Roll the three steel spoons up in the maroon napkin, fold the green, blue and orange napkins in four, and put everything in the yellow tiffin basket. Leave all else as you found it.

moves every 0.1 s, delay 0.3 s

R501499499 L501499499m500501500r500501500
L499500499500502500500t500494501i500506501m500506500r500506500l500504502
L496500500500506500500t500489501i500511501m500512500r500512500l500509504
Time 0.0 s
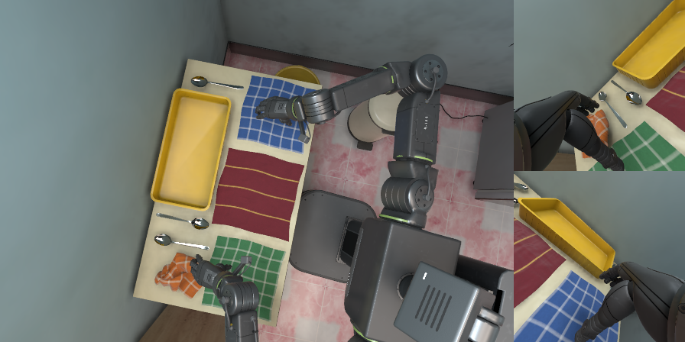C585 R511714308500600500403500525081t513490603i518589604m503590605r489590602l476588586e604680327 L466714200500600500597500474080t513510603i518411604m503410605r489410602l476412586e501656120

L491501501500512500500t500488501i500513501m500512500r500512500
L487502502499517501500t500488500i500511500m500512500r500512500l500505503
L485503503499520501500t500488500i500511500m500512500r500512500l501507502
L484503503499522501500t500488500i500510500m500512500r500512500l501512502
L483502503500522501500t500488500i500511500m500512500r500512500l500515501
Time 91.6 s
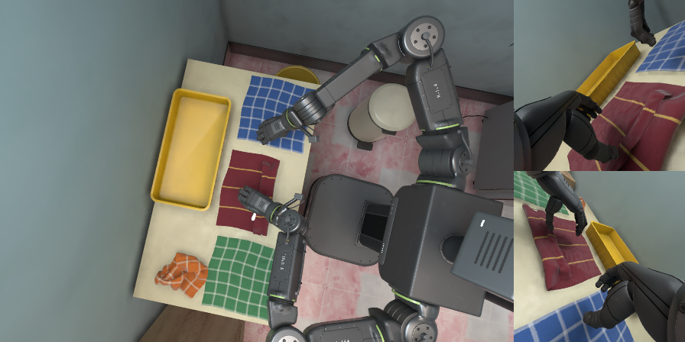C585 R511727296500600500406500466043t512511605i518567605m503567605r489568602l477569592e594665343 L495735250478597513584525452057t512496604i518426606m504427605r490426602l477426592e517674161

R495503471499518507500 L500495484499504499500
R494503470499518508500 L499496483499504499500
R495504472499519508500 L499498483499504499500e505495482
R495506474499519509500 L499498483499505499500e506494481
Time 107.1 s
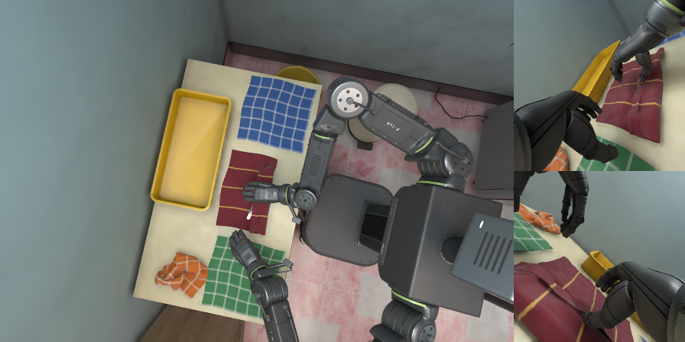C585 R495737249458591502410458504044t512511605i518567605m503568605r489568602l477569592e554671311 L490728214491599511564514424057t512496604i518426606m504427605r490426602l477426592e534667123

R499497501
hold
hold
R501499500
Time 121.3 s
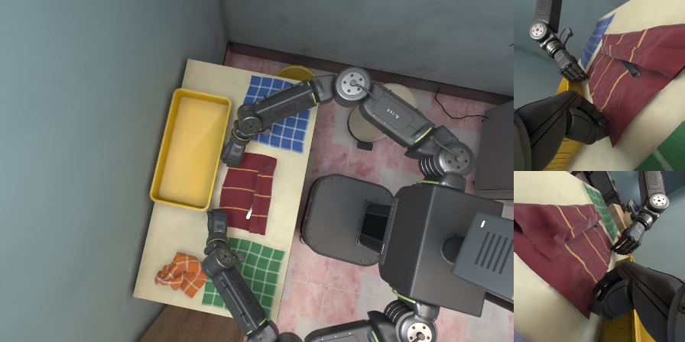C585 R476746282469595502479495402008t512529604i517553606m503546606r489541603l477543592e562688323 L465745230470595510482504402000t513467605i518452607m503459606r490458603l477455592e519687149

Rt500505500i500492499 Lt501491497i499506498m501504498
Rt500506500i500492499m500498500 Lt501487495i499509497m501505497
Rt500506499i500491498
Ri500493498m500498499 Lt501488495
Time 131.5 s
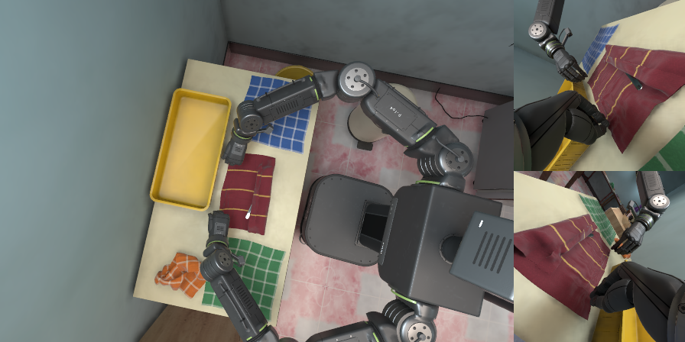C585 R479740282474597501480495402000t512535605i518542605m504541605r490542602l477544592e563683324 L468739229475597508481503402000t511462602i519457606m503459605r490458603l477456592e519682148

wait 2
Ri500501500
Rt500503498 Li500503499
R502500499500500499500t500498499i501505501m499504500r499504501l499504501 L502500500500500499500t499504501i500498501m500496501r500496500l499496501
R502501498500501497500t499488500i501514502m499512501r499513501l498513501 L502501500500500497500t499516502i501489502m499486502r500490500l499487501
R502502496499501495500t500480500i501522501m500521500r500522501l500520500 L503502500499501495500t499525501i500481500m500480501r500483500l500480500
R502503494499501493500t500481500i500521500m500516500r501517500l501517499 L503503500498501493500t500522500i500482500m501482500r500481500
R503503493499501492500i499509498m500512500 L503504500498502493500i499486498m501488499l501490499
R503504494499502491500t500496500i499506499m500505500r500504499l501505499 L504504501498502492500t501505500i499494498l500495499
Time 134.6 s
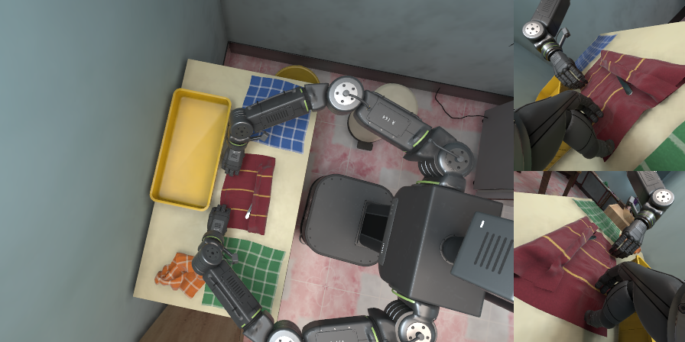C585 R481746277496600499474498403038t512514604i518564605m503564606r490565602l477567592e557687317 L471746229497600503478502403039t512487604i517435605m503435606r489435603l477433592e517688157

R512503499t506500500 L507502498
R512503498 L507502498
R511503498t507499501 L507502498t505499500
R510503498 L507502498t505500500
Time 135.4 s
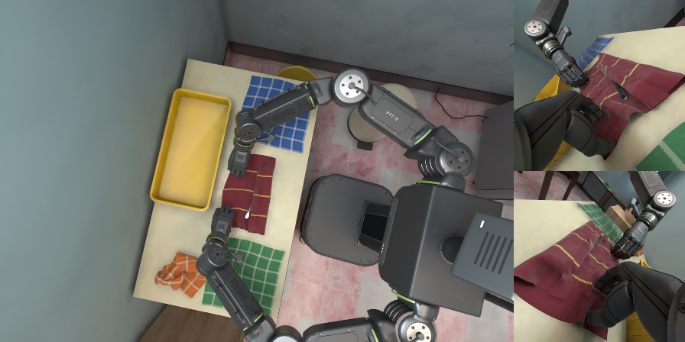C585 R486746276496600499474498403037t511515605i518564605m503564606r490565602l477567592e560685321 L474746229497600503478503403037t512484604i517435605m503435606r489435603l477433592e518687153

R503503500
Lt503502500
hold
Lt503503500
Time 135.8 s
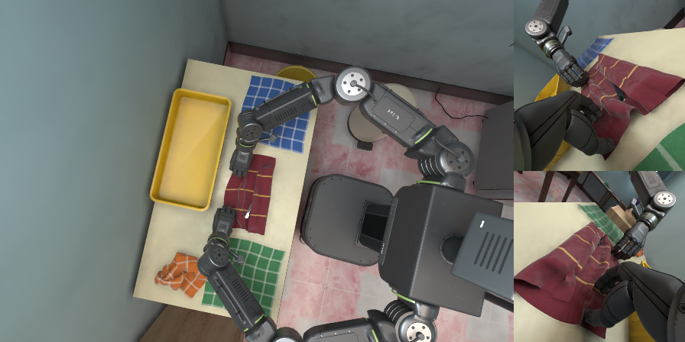C585 R488746276496600499474498403037t514514604i518564605m503564606r490565602l477567592e561684322 L475746228497600503478503403037t513485605i517435605m503435606r489435603l477433592e518687152

Rt503498501
R502502500
R502500500t502498501 L501500499
R501498500 L501498499
R499495501499500500500 L500495499t502503500
R496493501t501498500 L499493500500500500500t500502500
R494492502t499499499 L497492500t499500500
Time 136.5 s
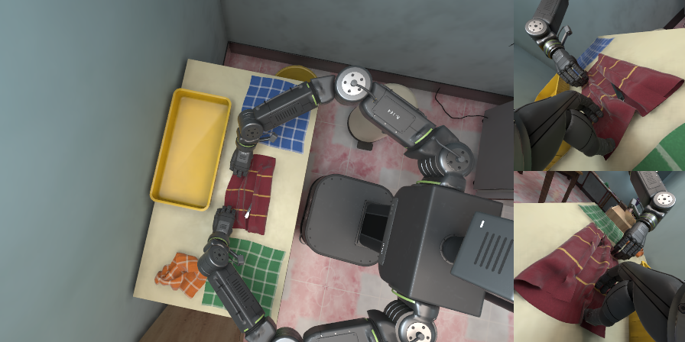C585 R488746276496600499474498403037t514514605i518564605m503564606r490565602l477567592e561684322 L475746228497600503478503403038t514486604i517435605m503435606r489435603l477433592e518687152

R492493502t497501499 L495492501t498499500e498494508
R491495503 L493494501t498498500e499496508
R491496503 L493495500
R492496503 L494497500
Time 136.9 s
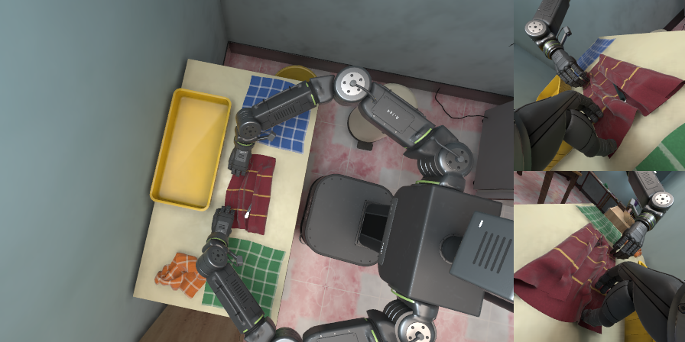C585 R486744277496600498474497403039t515513605i518564605m503564606r490565602l477567592e561684322 L474744228497600503478503403040t515487605i517435605m503435606r489435603l477433592e518687152

R494496502 L495496500
R495497502 L496497500
hold
R499499501 L499499500
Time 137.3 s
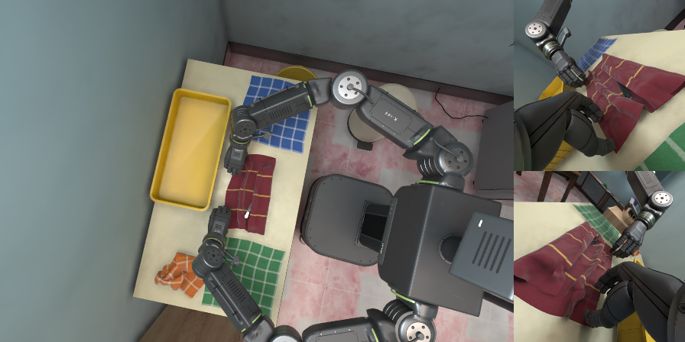C585 R484743277496600498474497403038t513514604i518564605m503564606r490565602l477567592e559685320 L472743228497600503478503403038t513486605i517435605m503435606r489435603l477433592e517685154

hold
hold
hold
R500501498500498499500 L502501501500496499500
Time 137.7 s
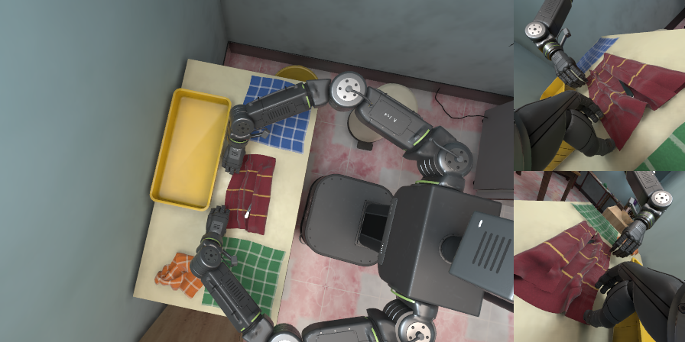C585 R482742278496600498474497403038t513514604i518564605m503564606r490565602l477567592e558685319 L470742229497600503478503403038t513486605i517435605m503435606r489435603l477433592e517685155

R500503496499497499500 L503503502500493498500
R499505494499495498500 L504505502500490498500
R499505494499495498500 L503506502500490498500
R499506495499496498500 L503507501501492498500
R500507496499497499500 L502507501
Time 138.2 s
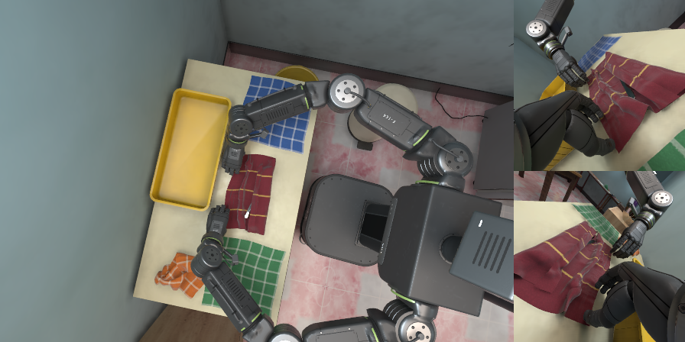C585 R482743277497600497476497403038t513514604i518564605m503564606r490565602l477567592e557685317 L471743229498600503482503402038t513486605i517435605m503435606r489435603l477433592e517685155

R500507497 L502507500500497499500
R501507498500499500500e496502493 L502506501
R501505499 L502504500
hold
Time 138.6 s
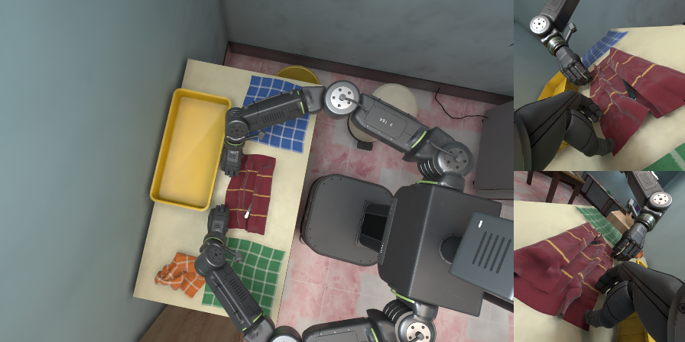C585 R481745276499600496481496402038t513514604i518564605m503564606r490565602l477567592e555688314 L471745229500600504491504401038t513486605i517435605m503435606r489435603l477433592e518686154

hold
Lt501500500
Rt500501501
hold
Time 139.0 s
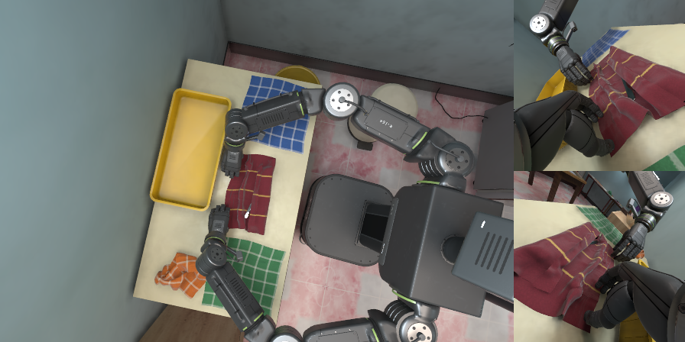C585 R481746275499600496481496402039t512513604i518564605m503564606r490565602l477567592e554688313 L472746229500600503492503400038t512486604i517435605m503435606r489435603l477433592e518686154

Rt500505500i500496500m500494499r500495500l500495500 L501503501t501496500i500505500m500506499r500506500l500504500
R501504499t500505500m500494500
R500504498t500505500i500496500m500495500r500495500l500495500 L501503503i500505500m500506500r500506500l500504500
R500504496t500505500i500496500m500495500r500495500l500495500 L501503504t501495500i500505500m500505500r500506500l500504500
R500504496t500505500i500496500m500495500r500495500l500495500 L501503504i500505500m500505500r500506500l500505500
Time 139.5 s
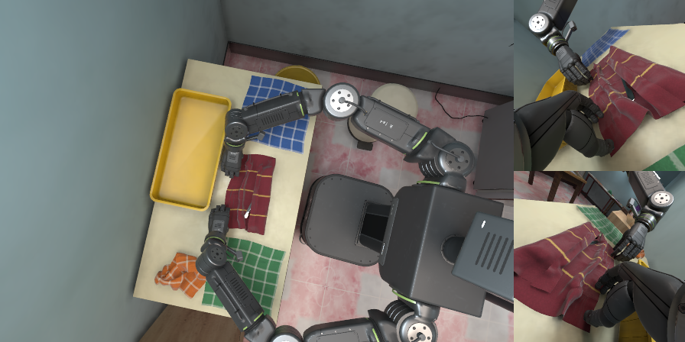C585 R481746275499600497481497402035t513514605i518562605m503561605r490563602l477564592e554687312 L472746230500600503492503400035t512486604i517437605m503438605r489438603l477435592e518686154

R500504495t500506500i500496500m500495500r500495500l500495500 L500503504t501495500i500505500m500505500r500506500l500505500
R500504495i500496500m500495500r500495500l500495500 L500503504t501495500i500505500m500505500r500506500l500505500
R500504495t501507500i500496501m500495500r500495500l500495500 L500503505t501495500i500505500m500505500r500506500l500505500
R500504495t501508500i500496501m500495500r500495500l500495500 L501503505t501495500i500505500m500505500r500506500l500505500
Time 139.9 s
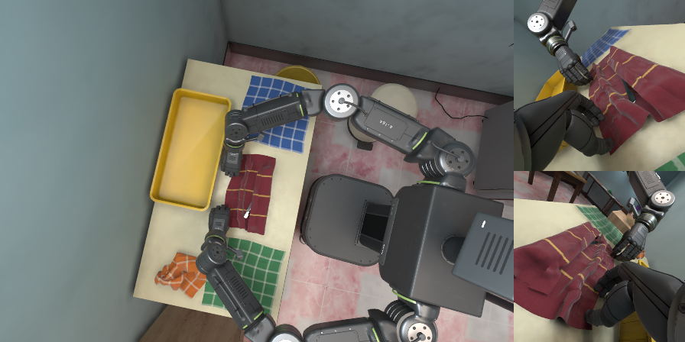C585 R481746275499600497481497402029t512515605i518557605m503555605r490556602l477558592e554687312 L472746231500600503492503400027t512484604i517444605m503445605r489445603l477441592e517686155

R500504495t501509500i500495500m500495500r500495500l500495500 L501503505t501494500i500505500m500505500r500506499l500506500
R500504495t501509499i500493499m500494499r500495500l500495500 L501503504t500494500i500505500m500505500r500506499l500506500
R500504495t501510499i500493499m500494499r500495500l500495500 L501503504t500493500i500505500m500505500r500506500l500506500
R500504496t501509499i500494500m500495500r500495500l500495500 Lt500493500i500506500m500505500r500505500l500506500
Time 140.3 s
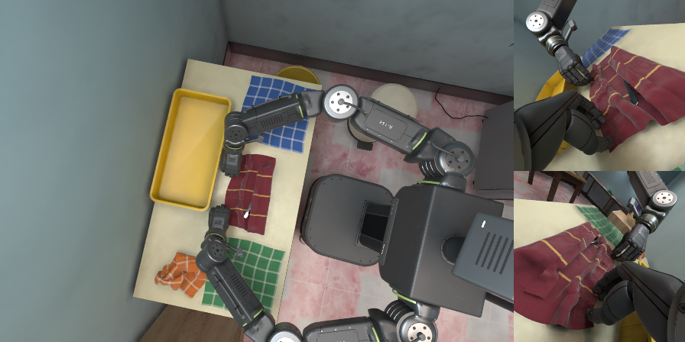C585 R481746273499600497481497402020t512518605i518553606m503549606r490550602l477552592e553687311 L472746232500600503492503400018t512481605i517450605m503451605r489453603l477447592e517686156

R500504497i500495500m500496500r500495500l500495500 L501503503t501493500i500506500m500505500r500505500l500506500
Rt501507500i500495500m500495501r500494500l500494500 Lt501493500i500506499m500506500r500503500l500506500
Rt501507500i500495499m500496500r500495500 Lt501493500i500505498
Rt501508500i500495499 Lt501493500
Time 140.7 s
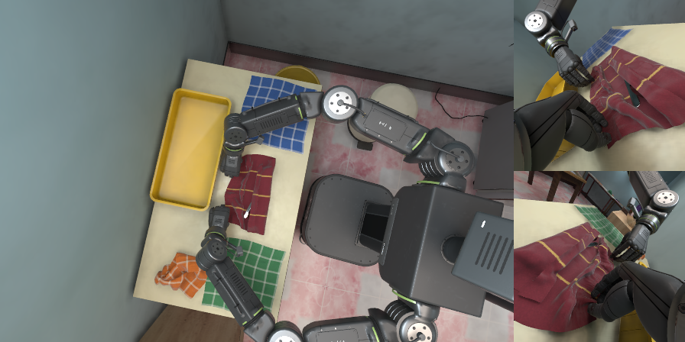C585 R480746272499600497481497402006t512525605i518545606m503542605r489544602l477545592e553688311 L472746233500600503492503400006t512475605i517456606m503457605r489460602l477455592e517687157

Rt501509499 Lt500493500
Rt501510499 Lt500492500i500501500
Rt501511497i499495498m501498499 Lt501491499
Rt503522491i498490495m501495497 Lt501489497i500501500m501502499
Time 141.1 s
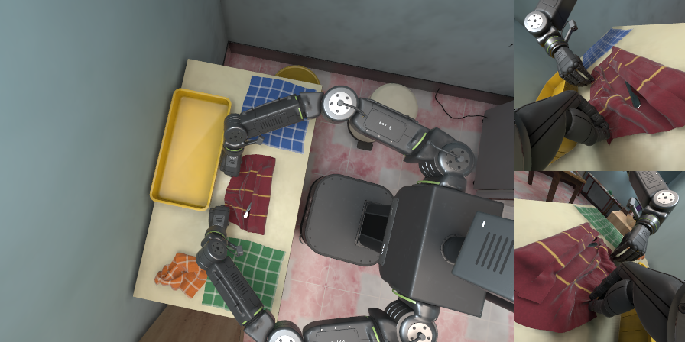C585 R480746272499600497481497402000t512529606i518540605m503538605r489539603l477540592e553688311 L472746233500600503492503400000t512470605i518461604m503462606r489462602l477460592e517687157

Rt504532484i497485492m501493495 Lt503477491i499509496m501505497
Rt505534483i497484492m501493496 Lt504468485i498515493m501508495
Lt504468484i497517492m501509495
R501503499t505530484
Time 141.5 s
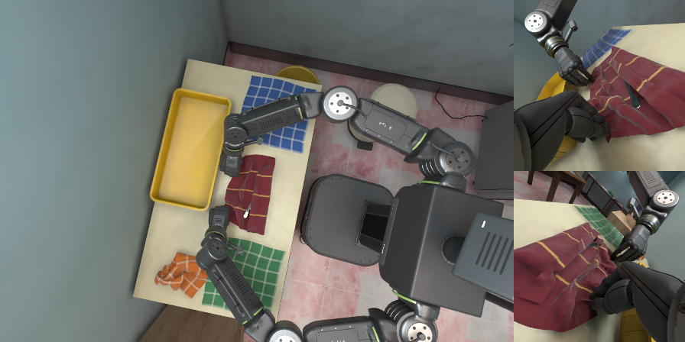C585 R480746272499600497481497402000t511532605i519539604m504537605r489538602l477540592e553688311 L472746233500600503492503400000t512464605i518459605m503461606r489462602l477460592e517687157

hold
R501503499
hold
hold
R501499500 L502498499
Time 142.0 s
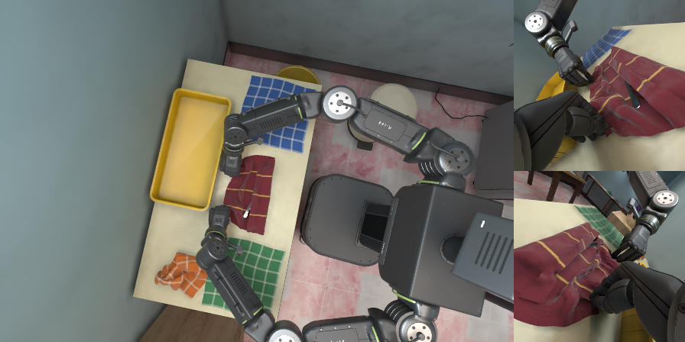C585 R480746272499600496481496402000t511536604i518540605m503537605r489538602l477540592e553688311 L472746234500600503492503400000t512459604i519460605m504462605r489462602l477460592e517687157

R502494500501500500500 L502494499499500500500
R502490500 L502490499
R503486501502500500500 L502486499499500500500
R503485501i497483491 L503485499499500500500
R503486501 L503485499498500500500
R502486501501500499500 L503486499
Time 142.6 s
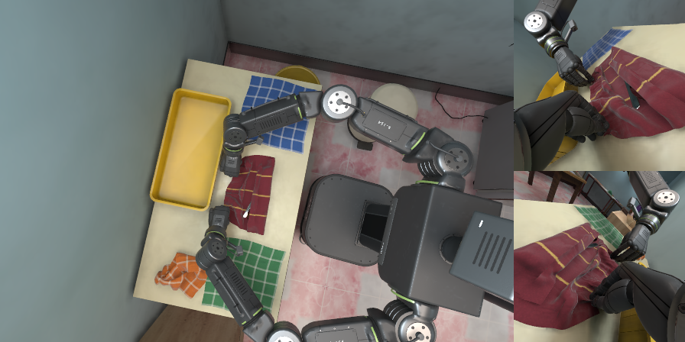C585 R480745272500600497481497402000t511536604i518540605m503537605r489538602l477540592e553687311 L472745233500600503492503400000t512459604i519460605m504462605r489462602l477460592e517686157

R502487501e498497498 L502487499t501504500i499499500m499496500r500496500l500498500e500489502
R502490500501500499500e499493498 L502490499499500500500l500496500e500492502
hold
Lt502491496i498508497m500500499l500498500
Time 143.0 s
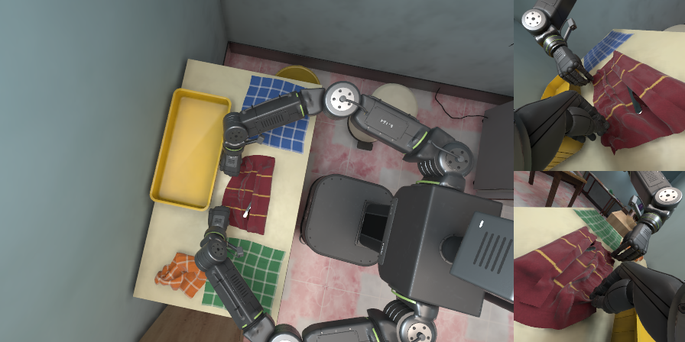C585 R481741272500600498481498402000t511536604i518540605m503537605r489538602l477540592e554684312 L472740233500600501492501400000t512459604i519460605m504462605r489462602l477460592e517683156

Lt502488495i499510496m500501499
Lt501496498i500506498m500499500
Lt501501500i500503499m500499501
hold
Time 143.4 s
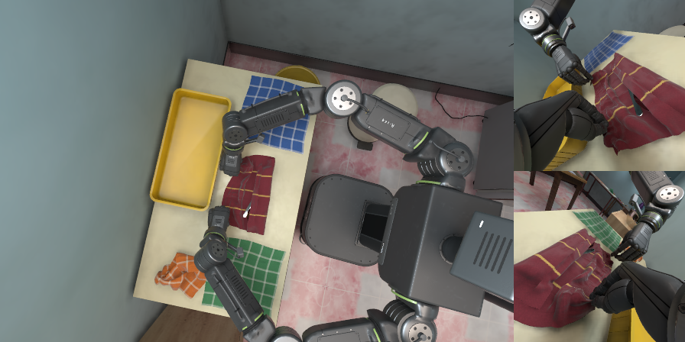C585 R481738272500600499481499402000t511536604i518540605m503537605r489538602l477540592e554682312 L473738233500600500492500400000t512461603i518456606m503461604r489458602l477456592e517681156

Lt500500499m499499501
Lt500503500i500499500m499494502r500496501l499497501
L501500501500501500500t499518502i501486502m498483503r499483502l497487502
L501500502500502500500t499531502i501472502m497469503r499475501l498474501
L501501503501503500500t500532500i500474500m500474500r500476499l500476499
L501501504501503500500i498485498m502485498r501485498
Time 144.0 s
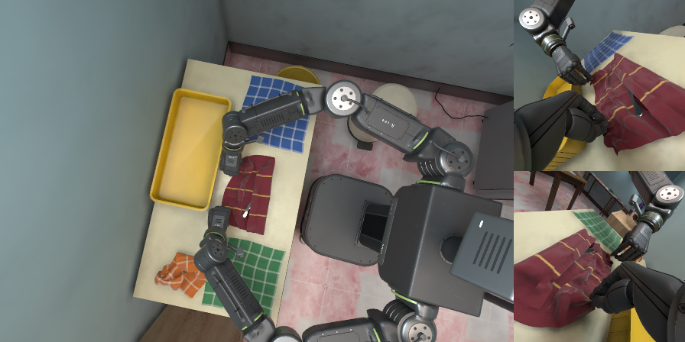C585 R481738272500600499481499402000t511536604i518540605m503537605r489538602l477540592e554682312 L473738233500600500492500400000t512461603i519456606m503460605r489457603l477455592e517681156

L501501504501503500500t501510499i498492498m502491498r501491498l502492498
L501501505501503500500t500503500m501495499r501495499l501494498
L501501504501503500500r500497500l501494498
L501501504501504500500t501499500i500500499
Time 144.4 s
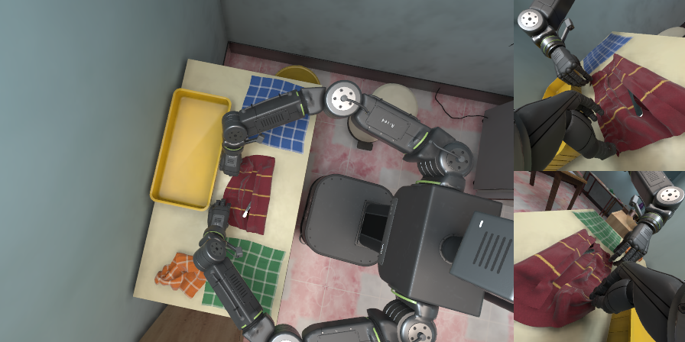C585 R481738272501600499481499402000t511536604i518540605m503537605r489538602l477540592e554682312 L472738234500600501489501401051t512494604i519429607m502430606r489430603l476430593e517681157

L501501504501504500500t501499500
L501502505
L501504504501503500500
L501505503
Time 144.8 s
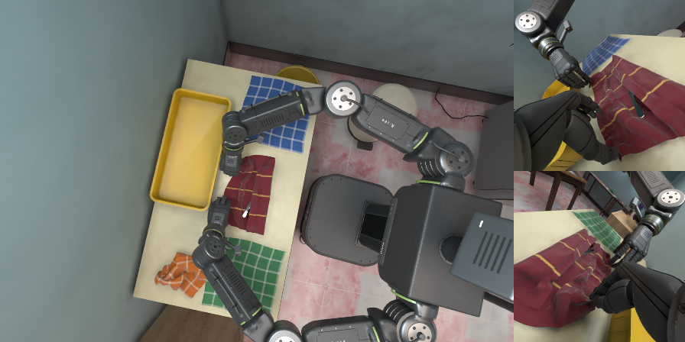C585 R481738272501600499481499402000t511536604i518540605m503537605r489538602l477540592e554682312 L472739235501600502486502401059t512497604i518425606m503425605r489425602l478426592e517683159

L501506502
L501506501501501501500
L502506501
L502506500
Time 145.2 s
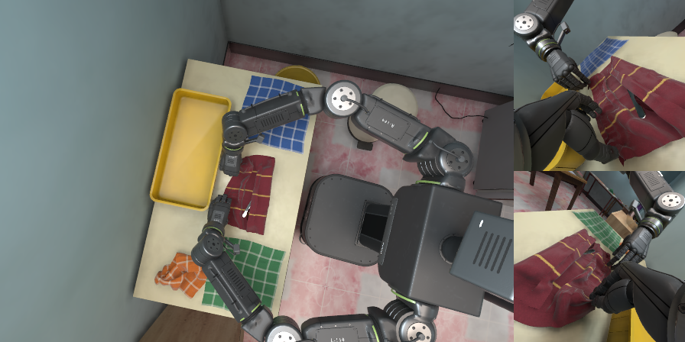C585 R481738272501600499481499402000t511536604i518540605m503537605r489538602l477540592e554682312 L472740237501600503482503402058t513496604i518426605m503425605r489425602l478425592e516684161

L502505500500500500500
L501504500
L501503500
hold
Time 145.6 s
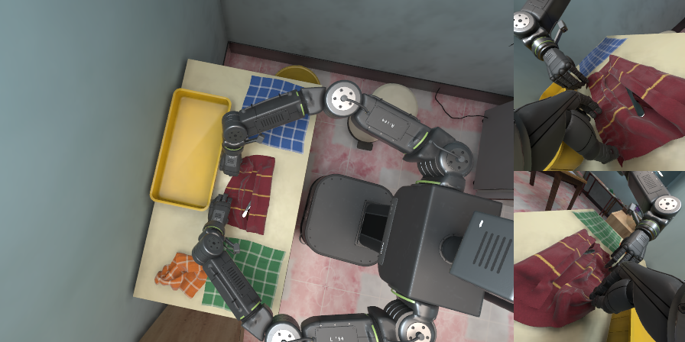C585 R481738272501600499481499402000t511536604i518540605m503537605r489538602l477540592e554682312 L472742237500600503481503402058t513496604i518426605m503425605r489425602l478425592e516686161

hold
hold
L501505499
L501510499
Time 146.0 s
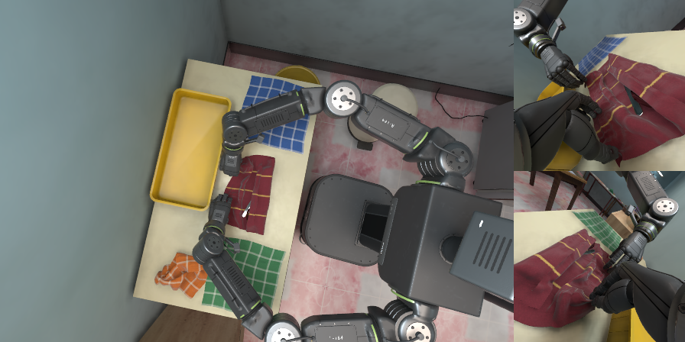C585 R481738272501600499481499402000t511536604i518540605m503537605r489538602l477540592e554682312 L472744237501600503481503402058t513496604i518426605m503425605r489425602l478425592e516687161

L501510500
L501506500
hold
hold
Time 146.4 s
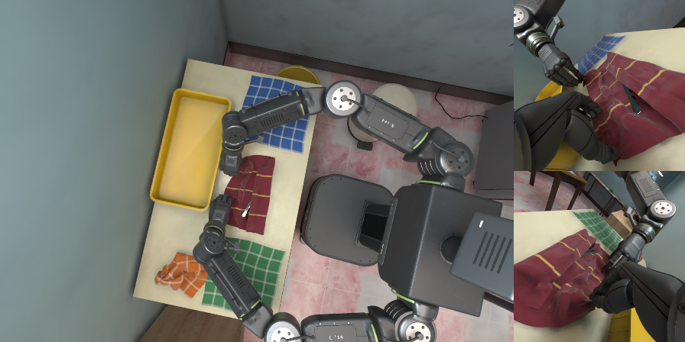C585 R481738272501600499481499402000t511536604i518540605m503537605r489538602l477540592e554682312 L472745237501600503481503402058t513496604i518426605m503425605r489425602l478425592e516687162

hold
Lt500497501i500502500m500501500r500501500l499500500
Lt500493501i500506500m500505500r500505500l499504500
Ll499504500
L502503500t500495500i500505500m500505500r500505500l500502499
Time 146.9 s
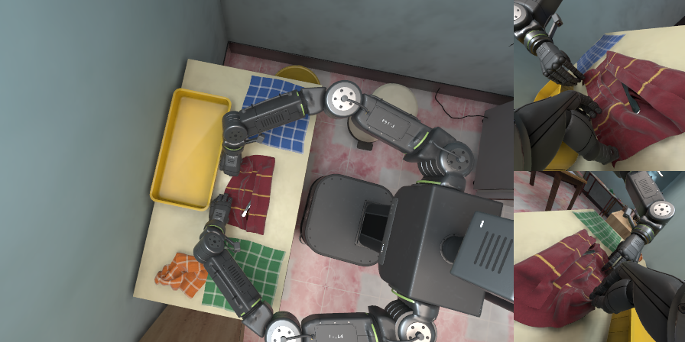C585 R481738272501600499481499402000t511536604i518540605m503537605r489538602l477540592e553682312 L472746237500600503481503402059t513497604i518426605m503425605r489425602l478425592e516688162

Li500505500m500505500r500505500l500499499
Li500505500m500505500r500505500l499498498
L501503500t500494500i500505500m500505500r500505500l499495498
Li500505500m500505500r500505500l499493498
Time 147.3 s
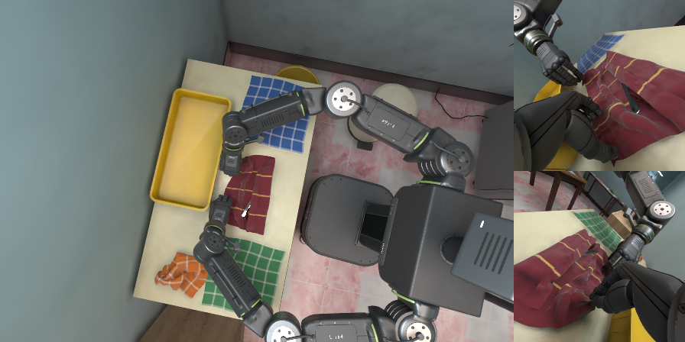C585 R481738272501600499481499402000t511536604i518540605m503537605r489538602l477540592e553682312 L472746237500600503481503402052t513496604i518432605m503430605r489431602l478432593e516688162

Li500505500m500506500r500505500
Lt500493500i500505500m500506500r500505500
Li500504500m500506500r500506500
Li500504500m500506500r500506500
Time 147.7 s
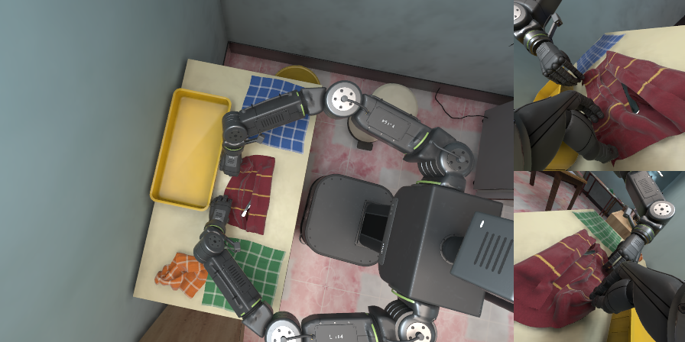C585 R481738272501600499481499402000t511536604i518540605m503537605r489538602l477540592e553682312 L472746237500600503481503402045t512495604i518439605m503437606r489437602l477425592e516688162

Lt500493500i500504500m500506499r500506500
Li500505500m500506499r500506500
Lt501493500i500505500m500505500r500506500
Lt501493500i500505500m500504500r500506500
